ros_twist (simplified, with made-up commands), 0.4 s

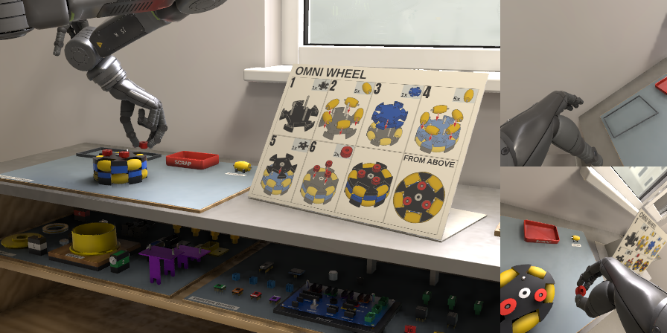R 422 -174 108, 0 1 -100, 71 -70 0, 13, tips 15 32 123, 23 61 125, 6 60 125, -10 43 56, -22 42 50. L 589 162 285, 0 0 -100, -100 0 0, 96, tips 15 12 123, 21 -106 124, 4 -106 125, -13 -107 122, -28 -104 102. Base. Camera -662 -1024 361, 86 47 -22, 48 -88 -1

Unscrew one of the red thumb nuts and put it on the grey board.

right_twist: {linear: {x: -0.055, y: -0.085, z: -0.048}, angular: {x: 0.00, y: 0.00, z: -1.65}}
right_gripper: {position: 0.000}
right_thumb: {thumb_x: 0.000, thumb_y: 0.000, thumb_z: 0.000}
right_index: {index_x: 0.000, index_y: 0.000, index_z: 0.000}
right_middle: {middle_x: 0.000, middle_y: 0.000, middle_z: 0.000}
right_ring: {ring_x: 0.000, ring_y: 0.000, ring_z: 0.000}
right_little: {little_x: 0.000, little_y: 0.000, little_z: 0.000}
left_twist: {linear: {x: 0.000, y: 0.000, z: 0.000}, angular: {x: 0.00, y: 0.00, z: 0.00}}
left_gripper: {position: 0.096}
left_thumb: {thumb_x: 0.000, thumb_y: 0.000, thumb_z: 0.000}
left_index: {index_x: 0.000, index_y: 0.000, index_z: 0.000}
left_middle: {middle_x: 0.000, middle_y: 0.000, middle_z: 0.000}
left_ring: {ring_x: 0.000, ring_y: 0.000, ring_z: 0.000}
left_little: {little_x: 0.000, little_y: 0.000, little_z: 0.000}
cmd_vel: {linear: {x: 0.000, y: 0.000}, angular: {z: 0.000}}
